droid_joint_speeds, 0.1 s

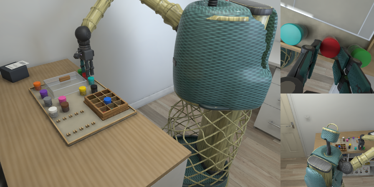R joints 126 37 41 113 109 58 21, 684 -187 59, 1 0 -100, 60 -80 0, 36. Torso joints 558. Base. Camera 494 992 623, -10 -84 -53, -99 11 2

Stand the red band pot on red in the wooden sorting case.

[0.06, 0.02, 0.02, 0.00, 0.05, 0.06, -0.03, 0.73, 0.001, 0.000, 0.000, 0.00]
